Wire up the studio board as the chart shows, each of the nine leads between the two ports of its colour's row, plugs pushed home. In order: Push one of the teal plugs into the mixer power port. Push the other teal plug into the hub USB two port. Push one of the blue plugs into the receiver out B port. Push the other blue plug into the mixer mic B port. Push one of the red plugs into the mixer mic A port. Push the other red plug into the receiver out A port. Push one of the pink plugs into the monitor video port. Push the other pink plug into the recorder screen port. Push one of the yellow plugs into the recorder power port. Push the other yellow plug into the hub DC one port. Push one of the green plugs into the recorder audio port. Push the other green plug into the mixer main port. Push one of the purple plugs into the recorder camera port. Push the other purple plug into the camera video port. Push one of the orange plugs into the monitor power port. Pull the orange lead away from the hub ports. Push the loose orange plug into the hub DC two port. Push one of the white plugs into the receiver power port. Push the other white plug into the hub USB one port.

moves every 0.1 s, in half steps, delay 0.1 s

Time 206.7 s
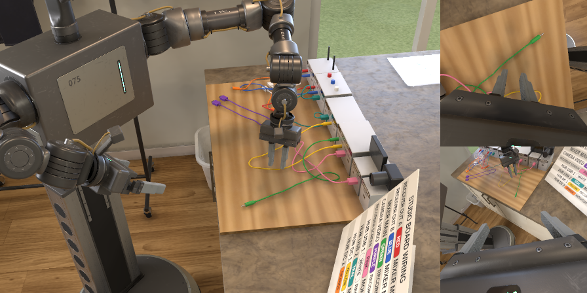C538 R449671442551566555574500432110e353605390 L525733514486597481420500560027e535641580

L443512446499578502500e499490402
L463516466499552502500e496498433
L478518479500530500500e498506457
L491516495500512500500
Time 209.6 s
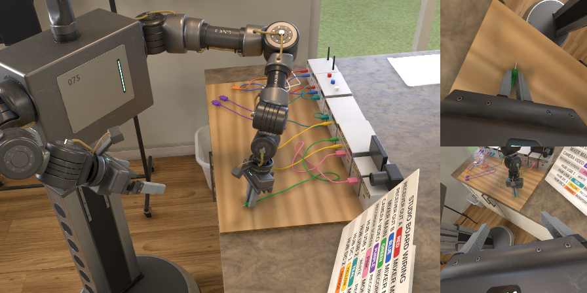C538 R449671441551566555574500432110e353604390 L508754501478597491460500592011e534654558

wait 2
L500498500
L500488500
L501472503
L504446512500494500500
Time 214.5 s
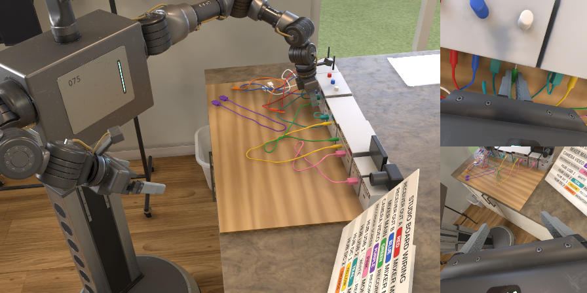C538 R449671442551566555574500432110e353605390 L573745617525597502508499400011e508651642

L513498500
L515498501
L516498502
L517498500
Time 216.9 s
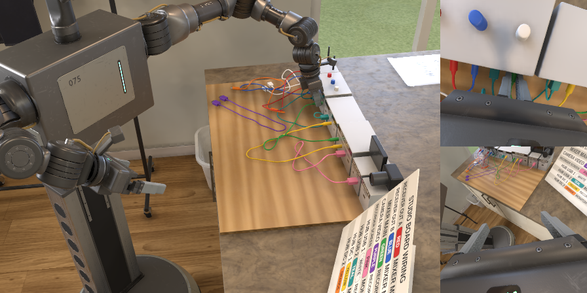C538 R450671442551566555574500432110e353605390 L576745617525597502508500400011e509651641

L498498499501500498510
L498498499501500498509
hold
L498498499
L498496499
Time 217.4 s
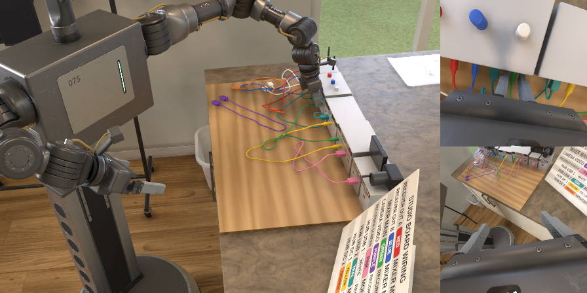C538 R449671441551566555574500432110e353605390 L576744617526596502508500400020e509651641

L496486501
L489466500499500502500
L482440498
L475416498500500500540
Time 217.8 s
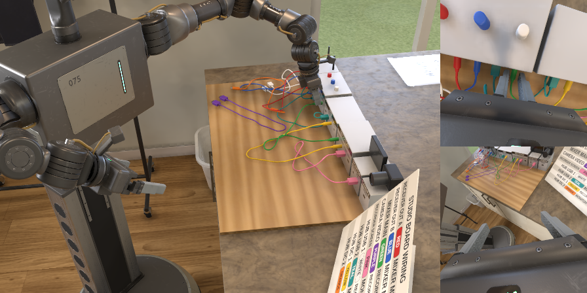C538 R450671442551566555574500432110e353605390 L575740617526597502508500400020e506651644

L473400499
L475404500
L485436499
L494468498
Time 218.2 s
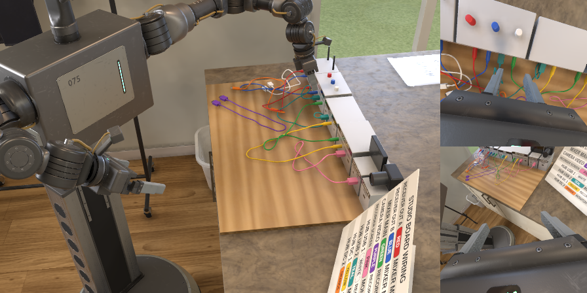C538 R449671442551566555574500432110e353605390 L569721617527596502508499400058e501650648

L498482499499498502500
L498484499
Re498500499 L497482501e501486498
Re498500499 L497480501502498501500e501478498
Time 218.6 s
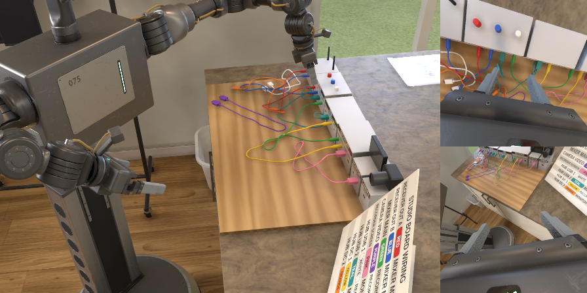C538 R450671442551566555574500432110e353605390 L569717617526597501509499400060e502649648

L493482502502496501500e498478499
Re502498501 L482486502499486502500e494476504
L473490505499478502500e489474507
Re502496501 L463494508501472504500e488472509
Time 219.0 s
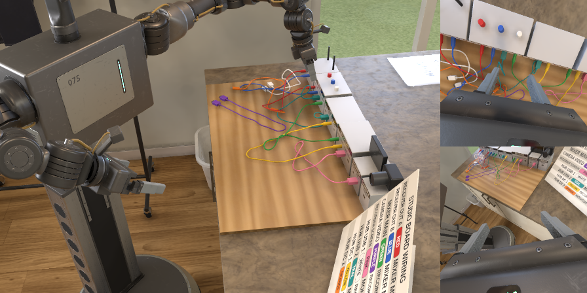C538 R449671441551566555574500432110e353604390 L567714617525597503515499401060e500644649

L447494513498458506500e478464514
L410498521497430508500e469448517
L380498528495406509494e452420521
L362498532492392510500e442386514
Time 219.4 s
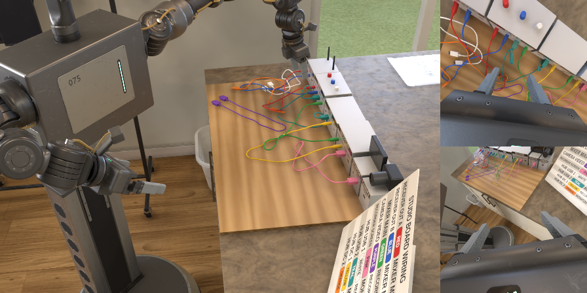C538 R450671442551566555574500432110e353604390 L553713621518598510551500414060e494633652

L355500532490388509500e438372501
L353498531487386508494e428390500
L358498530485388505500e410422515
L357500532484386503494
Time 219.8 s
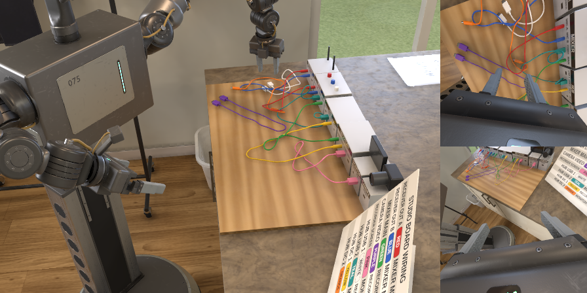C538 R449671441551566555574500432110e353604390 L524713627504599512597499476048e479611654

L359506533485390501500
L363512532485394499494
L381524526489406496500
L411542517491428497500
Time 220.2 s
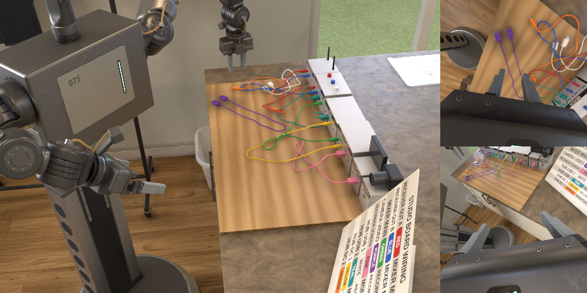C538 R449671442551566555574500432110e353604390 L496714633499600503587499550036e455605658

L446558509494456498500
L477572505497480501500e502554524
L495576502499494502500
L501570503
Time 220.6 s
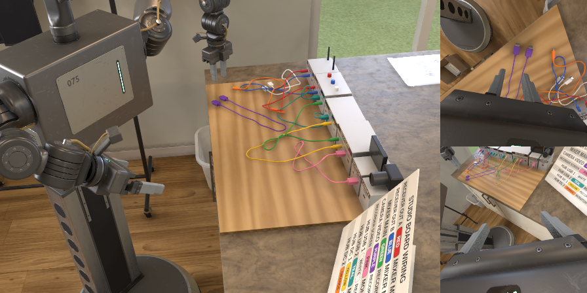C538 R449671441551566555574500432110e353605390 L486727635500600500569500572036e453615663

L497556501
L498536499
L498518499
hold
